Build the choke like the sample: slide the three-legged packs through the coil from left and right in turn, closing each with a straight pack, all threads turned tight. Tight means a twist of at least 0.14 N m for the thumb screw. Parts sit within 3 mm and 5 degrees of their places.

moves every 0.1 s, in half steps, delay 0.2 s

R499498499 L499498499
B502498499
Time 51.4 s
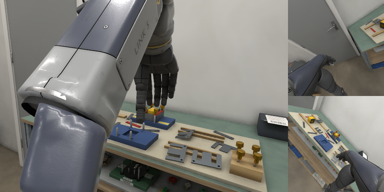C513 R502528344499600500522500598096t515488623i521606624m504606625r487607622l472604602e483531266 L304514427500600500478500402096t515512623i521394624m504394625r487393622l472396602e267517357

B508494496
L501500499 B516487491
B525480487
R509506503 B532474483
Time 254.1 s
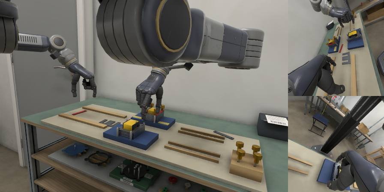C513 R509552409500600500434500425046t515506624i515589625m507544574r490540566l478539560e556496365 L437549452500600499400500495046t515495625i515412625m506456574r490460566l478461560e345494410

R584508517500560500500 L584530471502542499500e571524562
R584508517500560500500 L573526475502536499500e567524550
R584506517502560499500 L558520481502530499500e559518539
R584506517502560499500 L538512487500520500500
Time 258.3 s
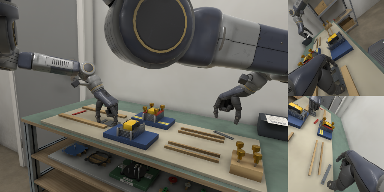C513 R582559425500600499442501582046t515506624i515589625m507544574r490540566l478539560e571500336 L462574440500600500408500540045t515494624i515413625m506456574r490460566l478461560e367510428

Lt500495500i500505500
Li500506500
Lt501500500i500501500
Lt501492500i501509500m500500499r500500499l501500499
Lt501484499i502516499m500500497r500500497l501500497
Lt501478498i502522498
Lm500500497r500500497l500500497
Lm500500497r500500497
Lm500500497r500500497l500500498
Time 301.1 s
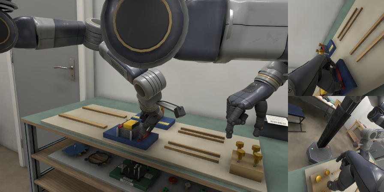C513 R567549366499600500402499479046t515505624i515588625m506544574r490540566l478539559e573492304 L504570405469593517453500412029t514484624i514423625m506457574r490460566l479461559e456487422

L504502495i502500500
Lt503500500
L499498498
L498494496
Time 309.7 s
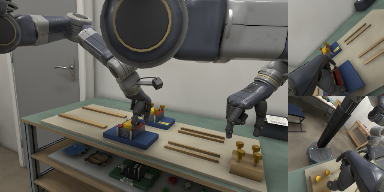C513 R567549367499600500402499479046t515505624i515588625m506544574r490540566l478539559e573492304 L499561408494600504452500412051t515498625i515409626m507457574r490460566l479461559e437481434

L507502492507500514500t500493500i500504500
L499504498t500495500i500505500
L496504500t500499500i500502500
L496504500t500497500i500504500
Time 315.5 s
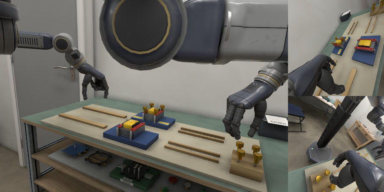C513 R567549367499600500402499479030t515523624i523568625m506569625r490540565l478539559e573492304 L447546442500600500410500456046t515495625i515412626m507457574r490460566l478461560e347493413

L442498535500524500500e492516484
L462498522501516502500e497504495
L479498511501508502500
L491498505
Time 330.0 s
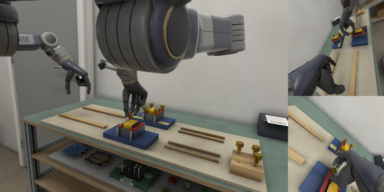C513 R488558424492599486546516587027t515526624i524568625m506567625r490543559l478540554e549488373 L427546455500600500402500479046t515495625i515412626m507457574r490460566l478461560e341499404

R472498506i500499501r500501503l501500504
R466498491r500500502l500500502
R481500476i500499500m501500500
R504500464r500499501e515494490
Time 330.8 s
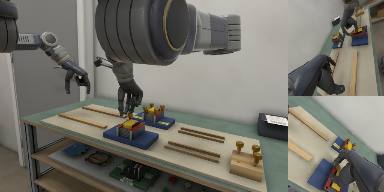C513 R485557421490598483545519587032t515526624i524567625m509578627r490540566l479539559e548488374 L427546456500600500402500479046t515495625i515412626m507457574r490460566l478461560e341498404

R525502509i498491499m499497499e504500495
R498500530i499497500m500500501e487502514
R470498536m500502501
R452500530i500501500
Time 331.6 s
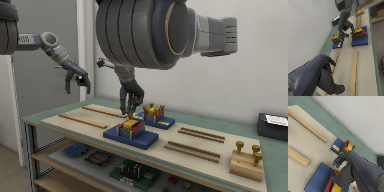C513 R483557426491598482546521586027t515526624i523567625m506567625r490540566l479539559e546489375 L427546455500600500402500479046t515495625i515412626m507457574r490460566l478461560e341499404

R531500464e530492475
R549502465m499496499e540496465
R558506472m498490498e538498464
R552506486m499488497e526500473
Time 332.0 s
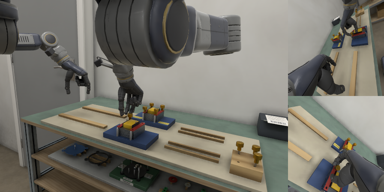C513 R485556421491598483545520587032t515526624i524568625m508577627r490540566l479539559e548488374 L427545456500600500402500479046t515495625i515412626m507457574r490460566l478461560e341499404

R527502508i498491499m500497499
R498498530m500501500
R470500536i500499500
R452500530i500501500
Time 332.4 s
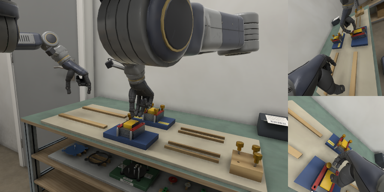C513 R493557421490598482546521586025t515526624i524567625m506565625r490540566l479539559e554487368 L428545455500600500402500479046t515495625i515412626m507457574r490460566l478461560e341498404

R452500512
R461498491e473494521
R482498474e494492506
R505498463
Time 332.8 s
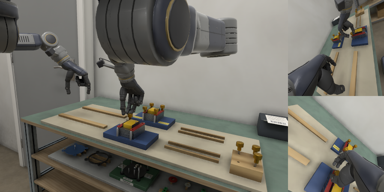C513 R483557426490598481546521586026t515526624i524567625m506567625r490540566l479539559e546489375 L427546455500600500402500479046t515495625i515412626m507457574r490460566l478461560e341498404

R531498464
R551504464
R563506474m496491499
R552506486m497487498
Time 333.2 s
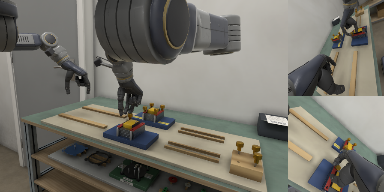C513 R484556421490598483545520587032t515526624i524567625m509578627r490540566l479539559e548488374 L427546456500600499402500479046t515495625i515412626m507457574r490460566l478461560e341498404

R526504507i498492499m499496499e505496493
R498500530m501500500
R470498536i500499500m501502500
R453498531i500501500
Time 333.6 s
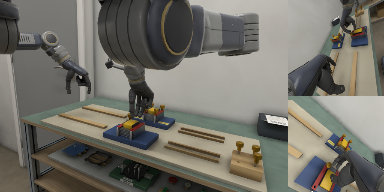C513 R493558420490598482546521586025t515526624i524567625m505565625r490540566l479539559e554488368 L428546455500600500402500479046t515495625i515412626m507457574r490460566l478461560e341499404

R452500512
R461498491e474498523
R483498473e496494505
R505500463e512496489
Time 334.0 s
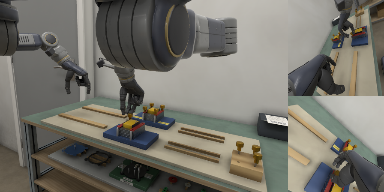C513 R483557426491598481546521586026t515526624i524567625m506567625r490540566l479539559e546489375 L427546455500600500402500479046t515495625i515412626m507457574r490460566l478461560e341499404

R528502463e532498474
R551502464
R565506473m496492499
R553506485m497488498
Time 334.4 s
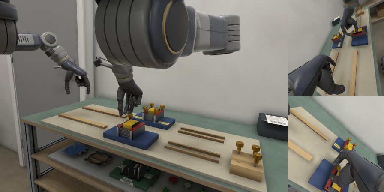C513 R484556421490598483545520587031t515526624i524567625m510577627r490540566l479539559e547488374 L427546456500600500402500479046t515495625i515412626m507457574r490460566l478461560e341499404

R526502507i498492499m499496499
R496498531m501500500
R468500537i500499500e466500534
R452500530e461498537
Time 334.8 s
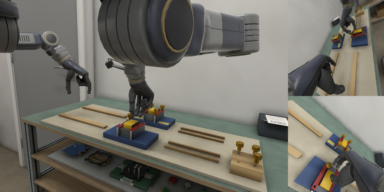C513 R493557420490598482546521586026t515526624i524567625m506566625r490540566l479539559e554488368 L428545455500600500402500479046t515495625i515412626m507457574r490460566l478461560e341498404

R454498511i500501500m500501500
R462496493
R484496474
R505500461
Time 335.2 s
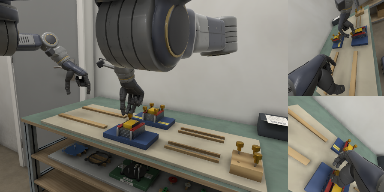C513 R483557426491598481546521586026t515526624i524567625m507567625r490540566l479539559e546488375 L427546455500600499402500479046t515495625i515412626m507457574r490460566l478461560e341499404

R528500463
R551502464e542494464
R563506474m496490498e540492461
R553506485m497487497
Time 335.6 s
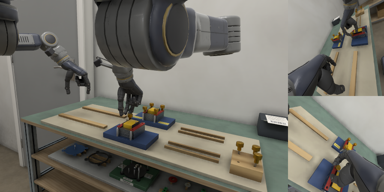C513 R484557421490598483545520587032t515526624i524567625m509578627r490540566l479539559e547488374 L427546456500600499402500479046t515495625i515412626m507457574r490460566l478461560e341499404

R530502493i498491499m499496499
Ri499497500m501501501
Rm501502501
Ri500501500
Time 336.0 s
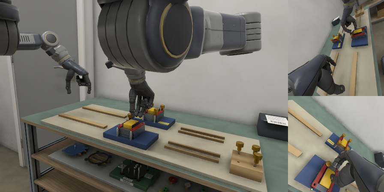C513 R494557418490598482546521586025t515526624i524567625m505565625r490540566l479539559e554487367 L428545455500600500402500479046t515495625i515412626m507457574r490460566l478461560e341499404

hold
hold
R498498513
R487498532
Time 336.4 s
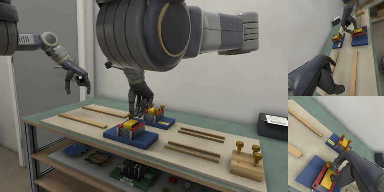C513 R493557419490598482546521586026t515526624i523567625m506567626r490540566l479539559e554487368 L427546455500600500402500479046t515495625i515412626m507457574r490460566l478461560e341499404

R469500535
R453500527
R453498509e464498530
R463498490
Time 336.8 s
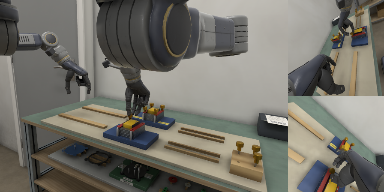C513 R488557425490598481546521586026t515526624i523567625m506567626r490540566l479539559e550488372 L427546455500600500402500479046t515495625i515412626m507457574r490460566l478461560e341499404

R485498472
R507498462
R531498464
R553502463
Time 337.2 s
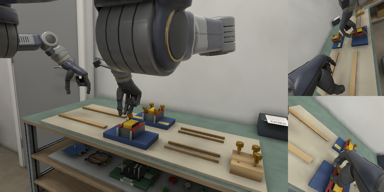C513 R482557423490598482546520587027t515526624i523567625m507569626r490540566l479539559e545488376 L427546455500600500402500479046t515495625i515412626m507457574r490460566l478461560e341500404

R561506475m497489497e539494463
R551506489m498487496
R523502510i498491499m499497499
R494500531i500497500m500501501
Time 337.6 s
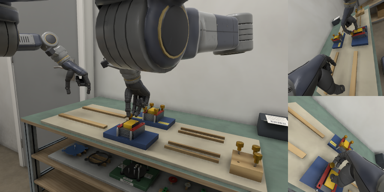C513 R491557419490598482546520587028t515526624i524571626m507567625r490540566l479539559e552487369 L427545455500600500402500479046t515495625i515412626m507457574r490460566l478461560e341499404

R468500537i500499500
R452500530i500501500
R453498509m500501500e462498531
R463498490
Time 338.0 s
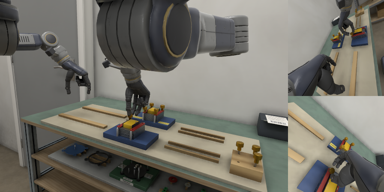C513 R488557425490598481546521586026t515526624i524566626m506567625r490540566l479539559e550488372 L427546455500600500402500479046t515495625i515412626m507457574r490460566l478461560e341499404

R485496472
R507496462
R532500463
R554504465
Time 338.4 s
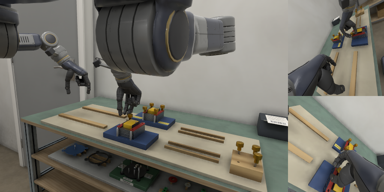C513 R481557423490598482546520587028t515526624i524567625m507570626r490540566l479539559e545488376 L427545455500600500402500479046t515495625i515412626m507457574r490460566l478461560e341500404

R561506475m497489498e541492462
R551506489m498487497
R523502510i498491498m499497499
R494500531i499497499m500501500
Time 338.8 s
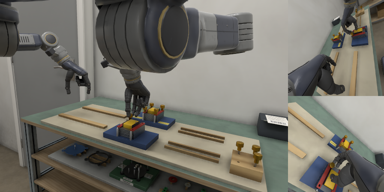C513 R491557419490598482545520587029t515526624i525571626m506567625r490540566l479539559e552487369 L427545455500600500402500479046t515495625i515412626m507457574r490460566l478461560e341499404

R467500536i500499500
R452500530i500501501
R454498511
R463498490e475494520
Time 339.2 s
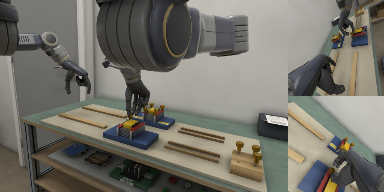C513 R488557425490598481546521586026t515526624i523567625m506567625r490540566l479539559e550488372 L427546455500600500402500479046t515495625i515412626m507457574r490460566l478461560e341499404

R485498472
R507498462
R531498464
R553502463
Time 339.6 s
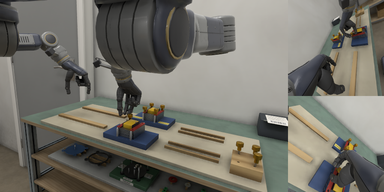C513 R481557423490598482546520587027t515526624i523567626m507569626r490540566l479539559e545488376 L427546455500600500402500479046t515495625i515412626m507457574r490460566l478461560e341500404

R563506474m497490498
R551506489m498487498
R523502510i498491498m499497499e506496495
R494500532i500497499m500501500
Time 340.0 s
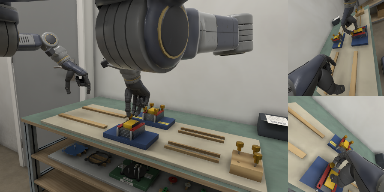C513 R491557419490598482546520587029t515526624i524571626m506567625r490540566l479539559e552488369 L427546455500600500402500479046t515495625i515412626m507457574r490460566l478461560e341499404

R467500536i500500499
R451500528i500501500
R453498509
R465498489e475496520
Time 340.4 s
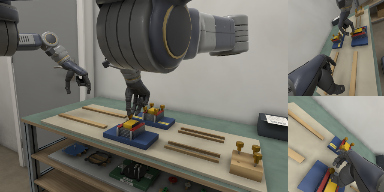C513 R488557425490598481546521586026t515526624i524567625m506567625r490540566l479539559e550488372 L427546455500600500402500479046t515495625i515412626m507457574r490460566l478461560e341499404

R486498473
R507498462
R531500464
R553504463
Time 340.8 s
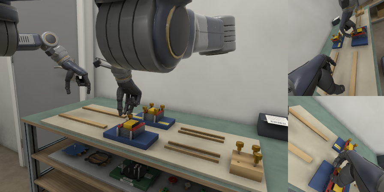C513 R482557423490598482546520587027t515526624i524567625m507569625r490540566l479539559e545488376 L427546455500600500402500479046t515495625i515412626m507457574r490460566l478461560e341499404

R561506475m497490498
R551504489m498487498e525498475
R523502510i498491499m499496499e506494495
R495500530i499497500m500501500
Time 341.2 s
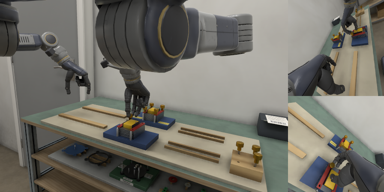C513 R491557419490598482546520587029t515526624i525572626m506568625r490540566l479539559e552488369 L427546455500600500402500479046t515495625i515412626m507457574r490460566l478461560e341499404

R467500536i500499500
R452498530i500501500
R453500509
R463498490
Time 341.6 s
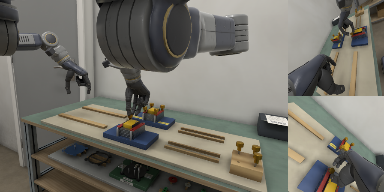C513 R488557425490598481546521586026t515526624i523566625m506567625r490540566l479539559e550488372 L427546455500600500402500479046t515495625i515412626m507457574r490460566l478461560e341499404

R486498473e495494503
R507498462
R531498464
R554502465
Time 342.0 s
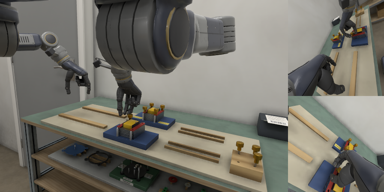C513 R482557423490598482546520587027t515526624i524567625m507569625r490540566l479539559e545488376 L427546455500600500402500479046t515495625i515412626m507457574r490460566l478461560e341500404

R563504474m497489498
R550504487m498487497e525496475
R523502510i498491499m499497500e504494495
R500500530i500497500
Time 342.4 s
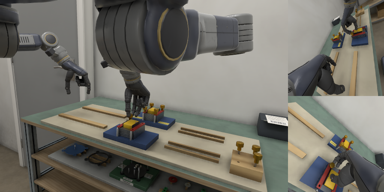C513 R491557419490598482546520587028t515526624i524572626m506567625r490540566l479539559e552488369 L427546455500600500402500479046t515495625i515412626m507457574r490460566l478461560e341500404

R490500523i500499500m500502501
R496498509i500501500
hold
hold
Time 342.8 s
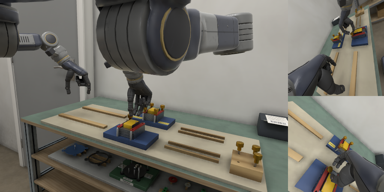C513 R491557423490598481546521586025t515526624i524566625m506566626r490540566l479539559e552487370 L427546455500600500402500479046t515495625i515412626m507457574r490460566l478461560e341500404

hold
hold
R476500510e480496522
R454500520e461498537
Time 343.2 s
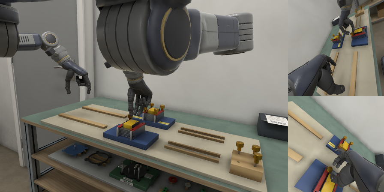C513 R492557423490598482546521586026t515526624i524567625m506567626r490540566l479539559e552487370 L427545455500600500402500479046t515495625i515412626m507457574r490460566l478461560e341500404

R451500510e461504534
R461498491e476502519
R484496474
R509500461
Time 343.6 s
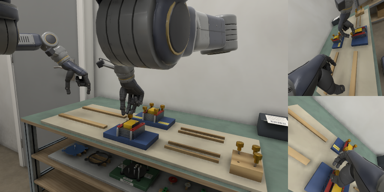C513 R483557426490598481546521586026t515526624i524567625m506567626r490540566l479539559e545487376 L427546455500600500402500479046t515495625i515412626m507457574r490460566l478461560e341499404

R531498464
R553502463m499496498
R565506473m497491497
R551504489m498486497e524496476
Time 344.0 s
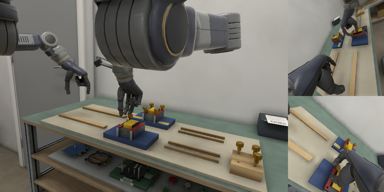C513 R484556421490598483545520587032t515526624i524567625m509578628r490540566l479539559e547487374 L427546456500600499402500479046t515495625i515412626m507457574r490460566l478461560e341499404

R517504511i497492499e497496504
R477500534i499496499m500499500e469506532
R474500527i500499500m500502501e474504527
hold
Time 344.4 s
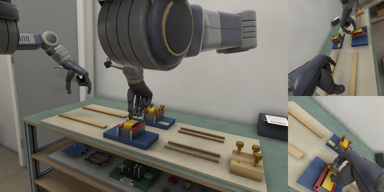C513 R491557421490598482546521587025t515526624i524567625m506564625r490540566l479539559e553486369 L428545455500600500402500479046t515495625i515412626m507457574r490460566l478461560e341499404

R499500498i500501500m500502500
Rm500501500
hold
hold
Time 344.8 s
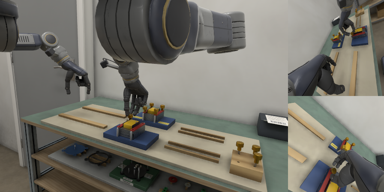C513 R488557424490598481546521586026t515526624i524567625m506567625r490540566l479539559e549486373 L427546455500600500402500479046t515495625i515412626m507457574r490460566l478461560e341498404

R500496500
R500494500
R501490497
R503486496
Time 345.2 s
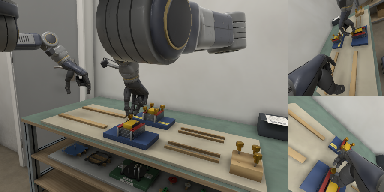C513 R488557424490598482546521586026t515526624i524567625m506567625r490540566l479539559e549486373 L427546455500600500402500479046t515495625i515412626m507457574r490460566l478461560e341498404

R503482496
R504482495500496500500t500498500i500502500m500502500
R521488484504484503500
R542494473507468505500
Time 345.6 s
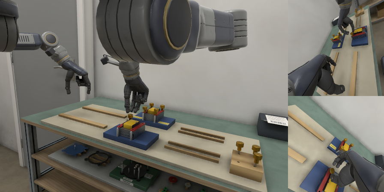C513 R488554424491598482545521587026t515526624i524567625m506567625r490540566l479539559e549485372 L427546455500600500402500479046t515495625i515412626m507457574r490460566l478461560e341498404

R564496462508454507500e577500403
R576496455508444507500e577500380
R581496453508440507500e569506364
R579496454508438507500e552508364
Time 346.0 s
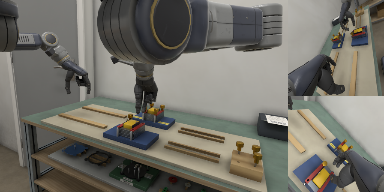C513 R499553418492598484519517597030t515524624i524569625m506569625r490540566l479539559e561485359 L427546455500600500402500479046t515495625i515412626m507457574r490460566l478461560e341498404

R574496456510442506500e534504376
R572498460509446504500e518516398
R573498462508444503500e510550411
R574496461508442503500e503562424
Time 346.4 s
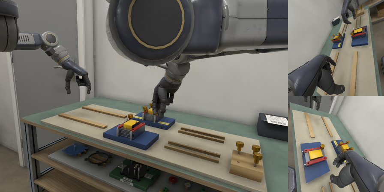C513 R516552408493599488474510596030t515524624i524569625m506569625r490540566l479539559e573486330 L427546455500600500402500479046t515495625i515412626m507457574r490460566l478461560e341498404

R576496455506442503500
R578496454508438503500
R578496454508436503500
R578496454507436501500e496518497
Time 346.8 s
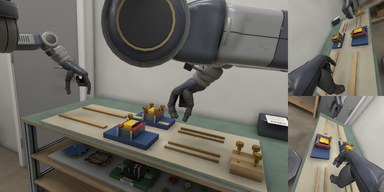C513 R533551400495599491436503577030t515524624i524569625m506569625r490540566l479539559e573497312 L427546455500600500402500479046t515495625i515412626m507457574r490460566l478461560e341499404

R579496454506436499500e500500509
R579498454504436500500e503494523
R579496456504436498500e504490529
R579496456505436497500e504482529
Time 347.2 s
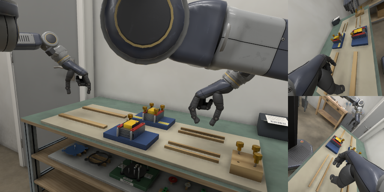C513 R551550390496600496408498539030t515524624i524569625m506569625r490540566l479539559e572502309 L428546455500600500402500479046t515495625i515412626m507457574r490460566l478461560e341498404

R573496459503442496500
R562496463502450495500e504476529
R545496474501462497500e502472521
R527496483501476497500e504470520
